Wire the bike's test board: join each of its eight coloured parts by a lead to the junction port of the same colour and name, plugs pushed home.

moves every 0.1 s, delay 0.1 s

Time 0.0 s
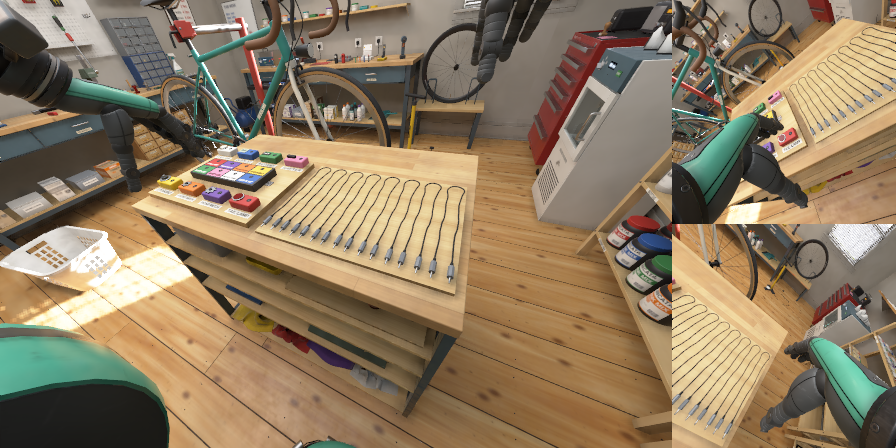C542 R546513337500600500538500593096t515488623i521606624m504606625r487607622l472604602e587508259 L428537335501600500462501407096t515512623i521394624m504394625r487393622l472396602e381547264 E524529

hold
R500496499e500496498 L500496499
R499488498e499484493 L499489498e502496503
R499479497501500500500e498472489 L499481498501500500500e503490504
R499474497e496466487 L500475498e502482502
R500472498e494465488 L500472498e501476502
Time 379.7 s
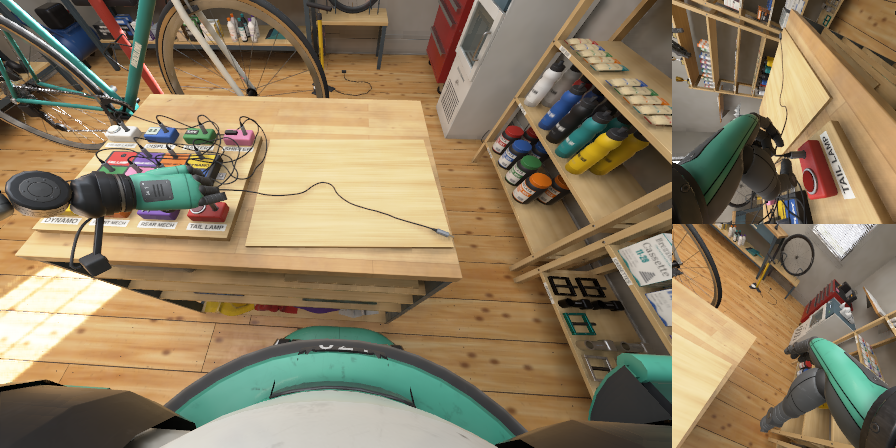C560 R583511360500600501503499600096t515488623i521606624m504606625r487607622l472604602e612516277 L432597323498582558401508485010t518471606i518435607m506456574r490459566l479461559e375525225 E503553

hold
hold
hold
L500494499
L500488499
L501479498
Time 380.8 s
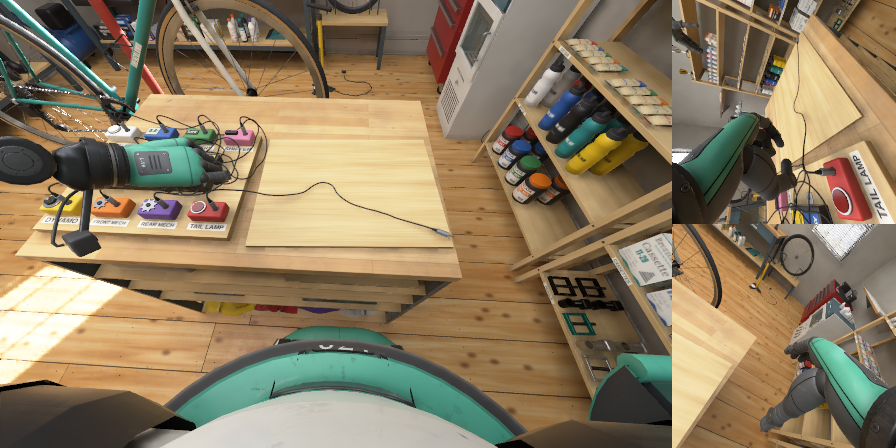C560 R583511360500600501503499600096t515488623i521606624m504606625r487607622l472604602e612516278 L441584325498586552403511479010t518471606i518435607m506456574r490459566l479461559e375524226 E503553

L554497507488489492500
L554497504488489492500
L553497501489489492500
L552497498489489492500e516521546
L552498495488489492500e519517545
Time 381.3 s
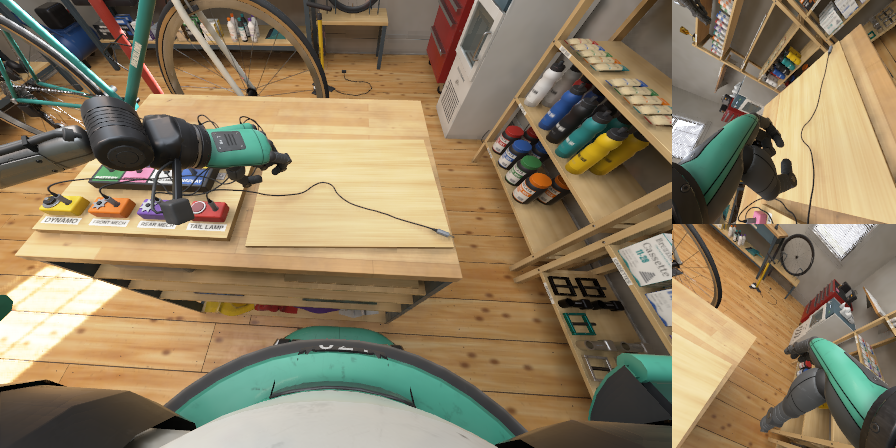C560 R583511360500600501503499600096t515488623i521606624m504606625r487607622l472604602e612516277 L470583327504595532412518457010t518471606i518435607m506456574r490459566l479461559e377536251 E503553

L552498493488489492500
L552498490488489491500
L552498488489489491500
L551498487489489492500
L551498487488489492500e539519535
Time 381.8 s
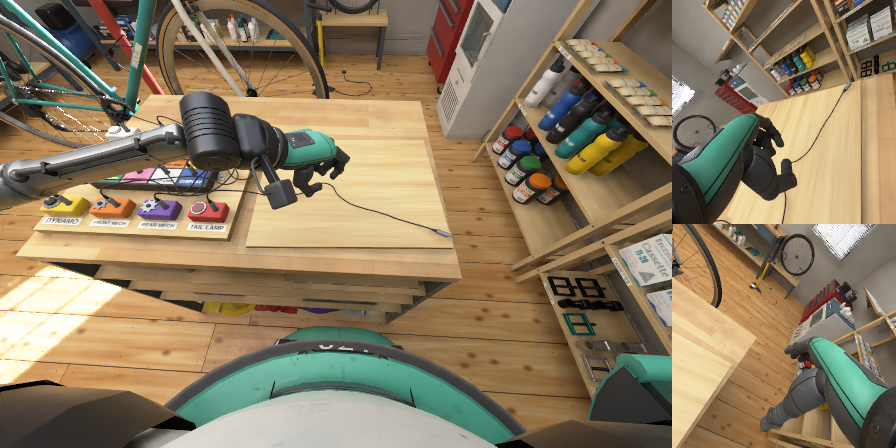C560 R583511360500600500503500600096t515488623i521606624m504606625r487607622l472604602e612516277 L499583322515598513425519436010t518471606i518435607m506456574r490459566l479461559e390548275 E503553

L551499488488489492500e541517532
L551502489488489492500e544519527
L549509492489489492500e543522519
L547517495489489492500e541524512
L545523497488489492500e539525506
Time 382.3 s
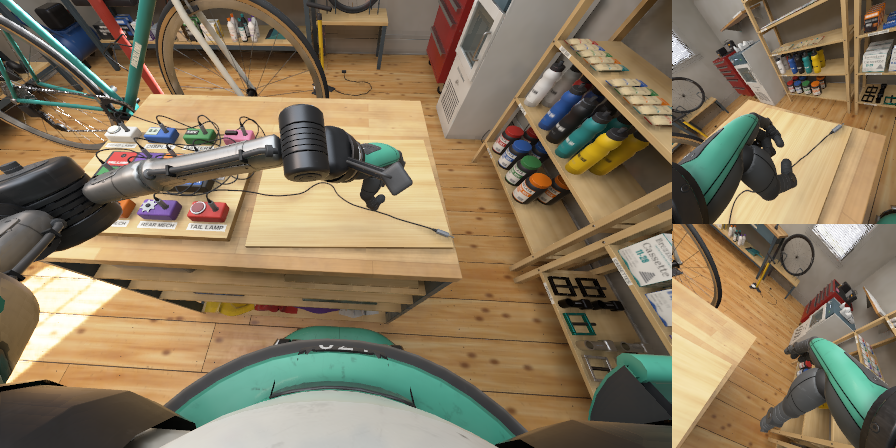C560 R583511360500600501503499600096t515488623i521606624m504606625r487607622l472604602e612516277 L527585317529596495443513419010t518471606i518435607m506456574r490459566l479461559e413558291 E503553

L543527498488490492500e537526501
L542528499489490492500e535525497
L539529499490490492500e533524494
L529527499493492494500e524519492
L517525499496495496500e514515492
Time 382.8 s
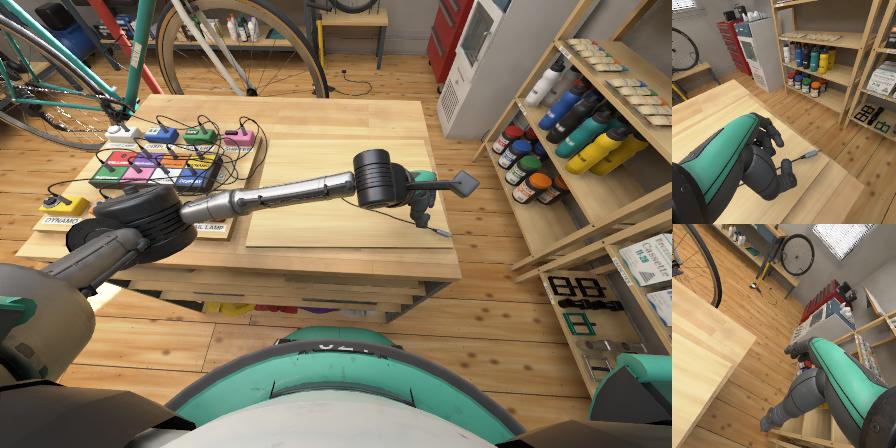C560 R583511360500600500503500600096t515488623i521606624m504606625r487607622l472604602e612516277 L550600316544588482460501408010t518471606i518435607m506456574r490459566l479461559e434571292 E503553

L508518500
L502511500
L499504500500500500500
hold
hold
